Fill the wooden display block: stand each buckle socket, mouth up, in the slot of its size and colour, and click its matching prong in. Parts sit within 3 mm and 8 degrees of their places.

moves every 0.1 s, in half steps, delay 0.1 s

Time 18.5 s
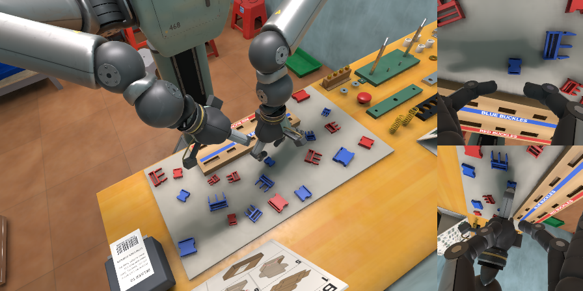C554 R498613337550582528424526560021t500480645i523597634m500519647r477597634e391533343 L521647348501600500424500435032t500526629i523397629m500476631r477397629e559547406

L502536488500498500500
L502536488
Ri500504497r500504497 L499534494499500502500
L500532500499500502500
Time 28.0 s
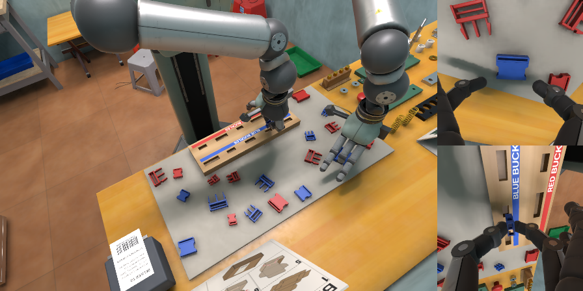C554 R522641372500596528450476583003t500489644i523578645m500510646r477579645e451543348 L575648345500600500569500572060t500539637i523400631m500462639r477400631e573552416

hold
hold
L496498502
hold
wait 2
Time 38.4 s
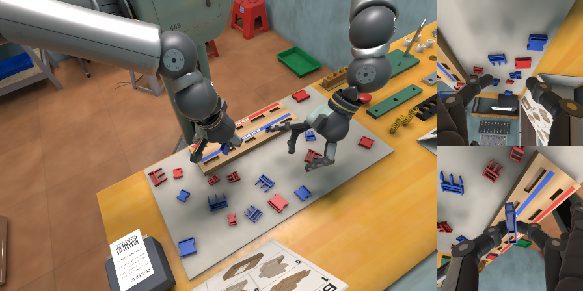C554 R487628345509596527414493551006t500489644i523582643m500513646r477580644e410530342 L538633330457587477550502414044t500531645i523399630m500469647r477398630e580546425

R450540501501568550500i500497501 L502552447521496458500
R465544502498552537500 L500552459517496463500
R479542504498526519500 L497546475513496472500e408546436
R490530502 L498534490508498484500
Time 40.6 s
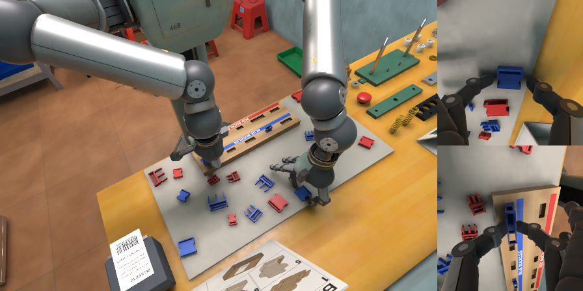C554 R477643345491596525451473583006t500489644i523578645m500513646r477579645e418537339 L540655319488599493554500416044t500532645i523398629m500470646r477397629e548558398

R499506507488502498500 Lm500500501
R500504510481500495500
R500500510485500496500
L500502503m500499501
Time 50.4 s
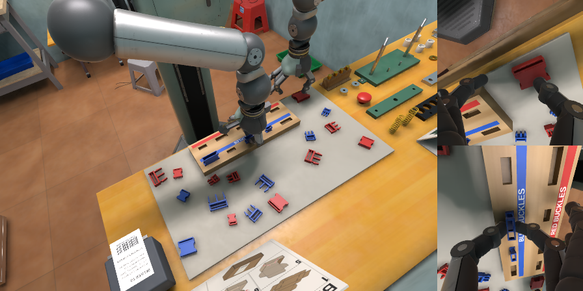C554 R507647363496598517450483585004t500489643i523578645m500511645r477586642e442543343 L549649414500600500600500493063t500542645i523398629m500462646r477407637e597551460

L497476500
L497484500
hold
hold
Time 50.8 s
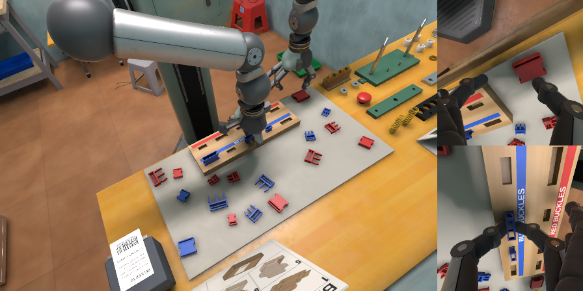C554 R507647363496598517450483585004t500489643i523578645m500511645r477586642e442543343 L549645414500600500600500493061t500540645i523398629m500462646r477407637e597548461

hold
hold
L497496500
R496500502
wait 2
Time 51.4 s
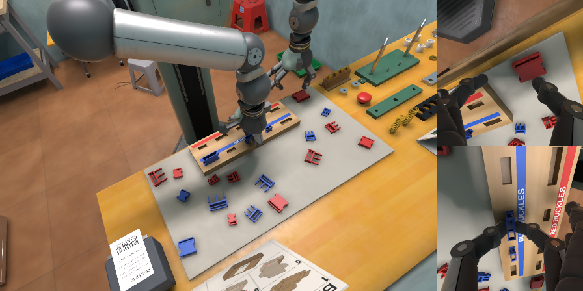C554 R507647363496598517450483585004t500489643i523578645m500511645r477586642e442543343 L549645414500600500600500493061t500540645i523398629m500462646r477407637e597548461

hold
L484484495
L470474489
L466490485
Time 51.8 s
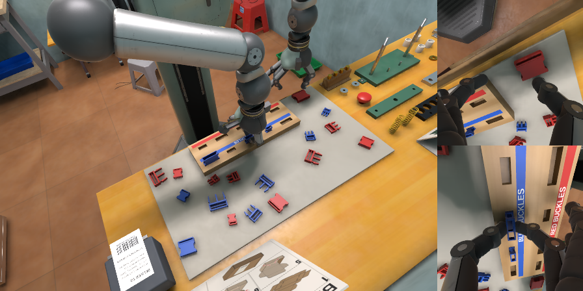C554 R507647363496598517450483585004t500489643i523578645m500511645r477586642e442543343 L547643413500600500600500493061t500540645i523398629m500462646r477407637e596547460

L467514486
L478518492
hold
hold
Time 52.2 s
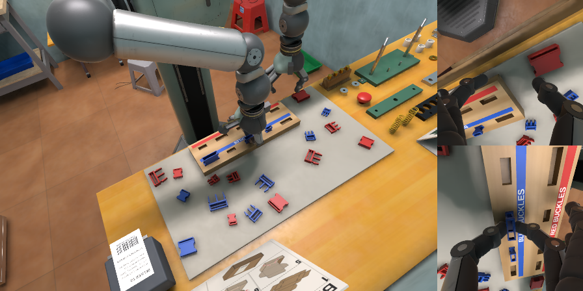C554 R507647363496598518450483585004t500489643i523578645m500511645r477586642e442543343 L542645410500600500600500493061t500540645i523398629m500462646r477407637e594546452

hold
L497512500
L498524499
L498530499
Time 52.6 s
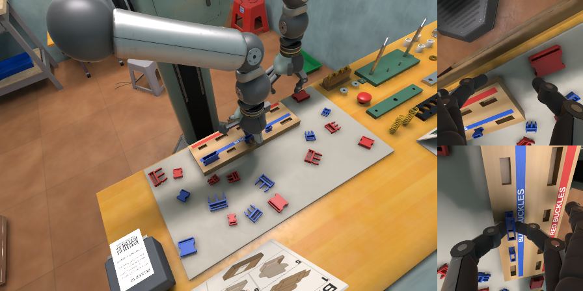C554 R507647363496598517450483585004t500489643i523578645m500511645r477586642e442543343 L541647410500600500600500493061t500540645i523398629m500462646r477407637e594547452

L497528500
L496522502
L497514503
L506506505e506498512
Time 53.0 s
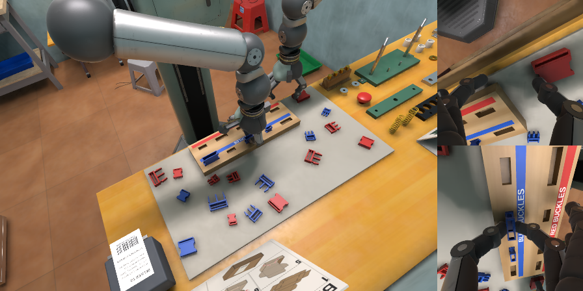C554 R507647363496598517450483585004t500489643i523578645m500511645r477586642e442543343 L542652410500600500600500493061t500540645i523398629m500462646r477407637e594551450

Re505496504 L515504510
L520504514
L521504515t500503500
L521504515
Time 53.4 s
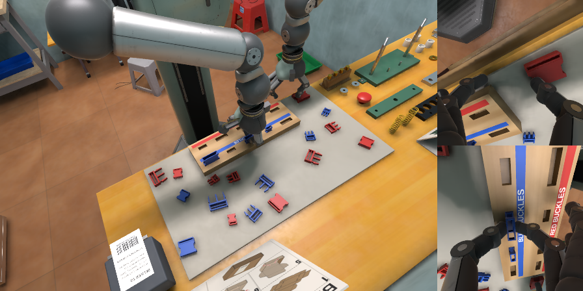C554 R507647363496598517450483585004t500489643i523578645m500511645r477586642e442542344 L545652411501600500600499493058t500537644i523398629m500462646r477407637e595550453

L520502514t500504501
L512494510t500505501
L503486505
L499476502t500502500
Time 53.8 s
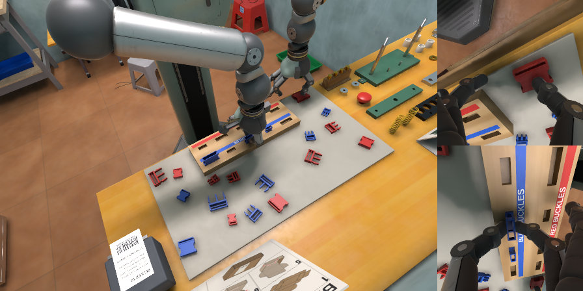C554 R507647363496598517450483585004t500489643i523578645m500511645r477586642e442542344 L549652414500600500600500493061t500540645i523398629m500462646r477407637e597551459

L497470500t500499500
L497470500
L497474500
hold
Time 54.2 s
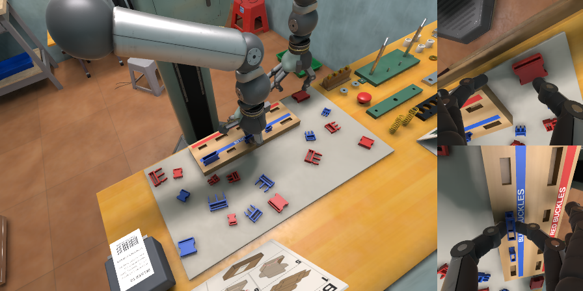C554 R507647363496598517450483585004t500489643i523578645m500511645r477586642e442542344 L549646414500600500600500493062t500541645i523398629m500462646r477407637e597549461

L499494502
hold
L497498500
L496496499
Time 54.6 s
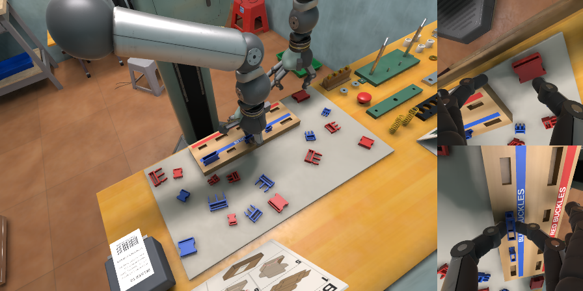C554 R507647363496598517450483585004t500489643i523578645m500511645r477586642e442542344 L549645414500600500600500493061t500540645i523398629m500462646r477407637e597548462

L484484495
L473474489
L466492485
L467516486
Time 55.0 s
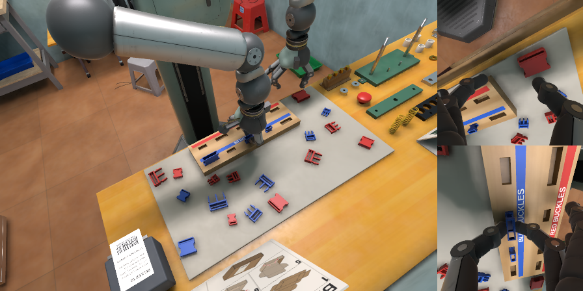C554 R507647363496598517450483585004t500489643i523578645m500511645r477586642e442542344 L545642412500600500600500493061t500540645i523398629m500462646r477407637e596546459

L478516492
L491506498
hold
hold
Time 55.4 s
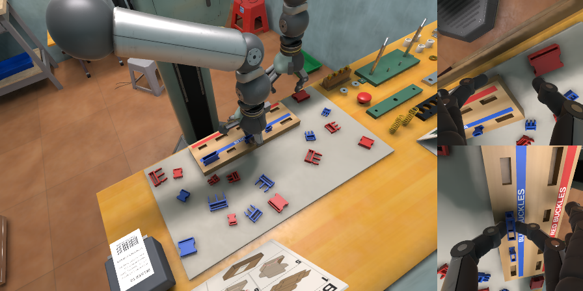C554 R507647363496598517450483585004t500489643i523578645m500511645r477586642e442542344 L542645410500600500600500493061t500540645i523398629m500462646r477407637e594546453

L497510500
L497524500
L498532499e500514487
L497530500
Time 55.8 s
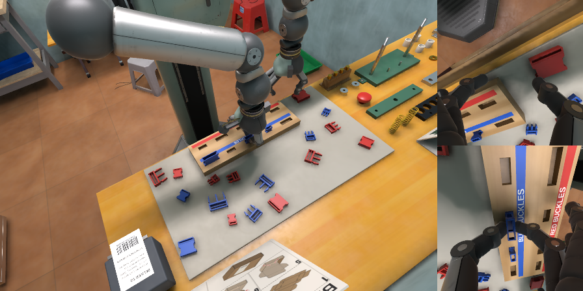C554 R507647363496598517450483585004t500489643i523578645m500511645r477586642e442542344 L542648410500600500600500493061t500540645i523398629m500462646r477407637e594548452

L497522500
L499512502
L506504505
L514504511499498502500
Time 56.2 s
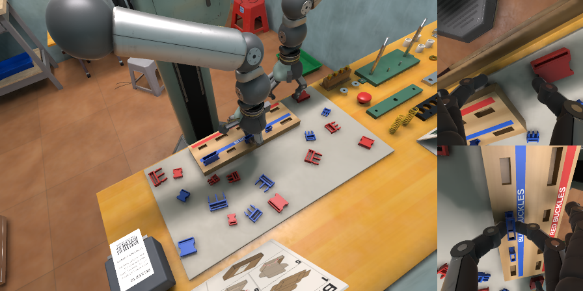C554 R507647363496598517450483585004t500489643i523578645m500511645r477586642e442542344 L542652410501600500600499493061t500540645i523398629m500462646r477407637e594550450

L520504514
L521504515
L521504515t500503501
L520502514t500504501
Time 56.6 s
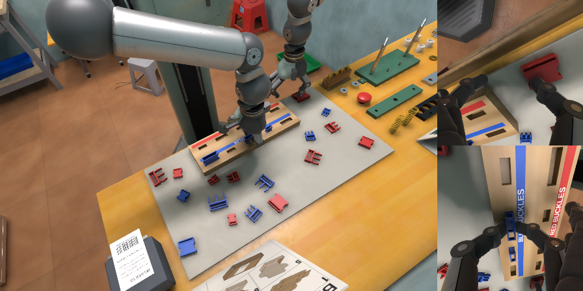C554 R507647363496598517450483585004t500489643i523578645m500511645r477586642e442542344 L546652412500600499600500494058t500537644i523398629m500462646r477407637e596551455

L511496509t500505501
L503486505
L499476502
L497470500t500500499
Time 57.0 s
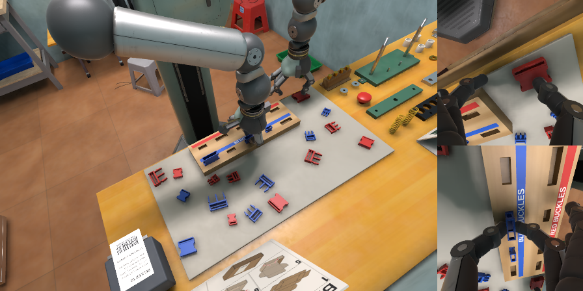C554 R507647363496598517450483585004t500489643i523578645m500511645r477586642e442542344 L549651414500600500600500494062t500541645i523398629m500462646r477407637e597552460

L497472500
L499476502t500499500
L497484500t500499500
hold
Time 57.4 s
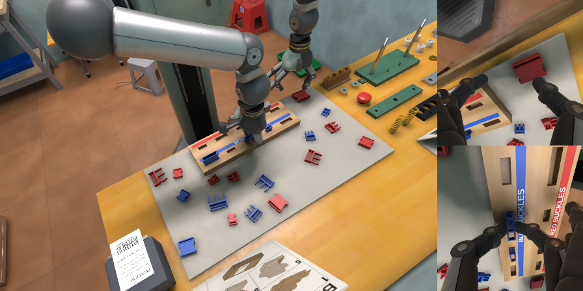C554 R507647363496598517450483585004t500489643i523578645m500511645r477586642e442542344 L549645414499600500600501494062t500541645i523398629m500462646r477407637e597549462

L497498500
hold
L497496500501502498500
R497504503490500500500 L497484495501508498500
R498508506482500500500t500522488m500467479 L493470487500516500500t500498500m500502501r500491492e494474495
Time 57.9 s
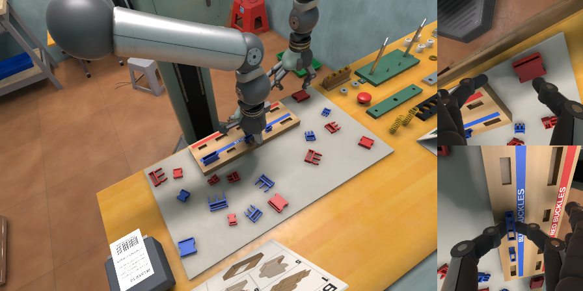C554 R507647363496598517450483585004t500489643i523578645m500511645r477586642e442542344 L549645414500600500600500493061t500541645i523398629m500462646r477407637e597548462

R496506505t500508497m500487495 L489462478497530503500t500495500m500505501
R497502503494500501500t500499500m500500501 L485462467495542506500t500492500m500509500
Rm500500499 L481462456492548509500t500489500m500511500
Rt500499500m500500499 L479462450490550512500t500488500m500512500
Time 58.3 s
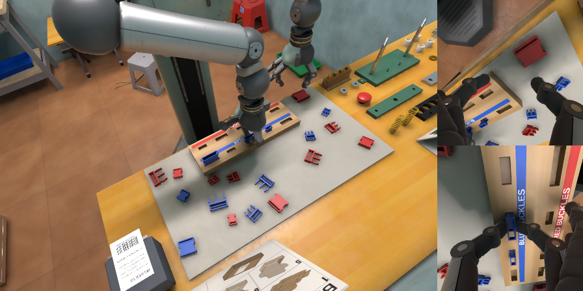C554 R507648364495600509451490586006t500488644i523578645m500513646r477586642e445541345 L547638409497600498596502472054t500537645i523398629m500466647r477403634e595544461

R497496500t500499500m500500499 L479464444487552513500t500488500m500512500
R497488500t500497500m500502500 L477464440484554513500t500498500m500502500
R497474500t500493500i500508496m500505500r500505496 L474466437481554513500t500493498i500502502m500510497r500496497e494492488
R494462501501498498500t500492501i500513493m500506501r500509494 L472466433479556514500t500498500i500499500m500502500r500495495
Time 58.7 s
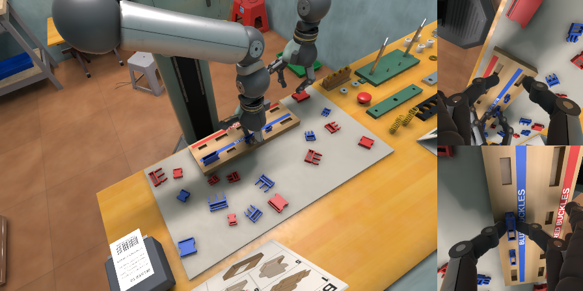C554 R507647364495600508450490586010t500486644i523578645m500514646r477586642e445541346 L542630396486599492578506438030t500526645i523398629m500478647r477402634e595542460

R481456492501486498500t500494501i500514492m500504501r500513491 L472468433477556512500t500495500m500503500
R464452481500472497500i500513491r500511492 L470468429474554513500t500500501m500499501r500497497
R437456470499454494500t500495500i500511492m500504500 L470470429473552511500t500494498i500502501m500509497r500501501
R413466461498438493500t500492500i500510493m500507500r500504497 L470474432471552510500t500499500i500500499m500501500r500499500
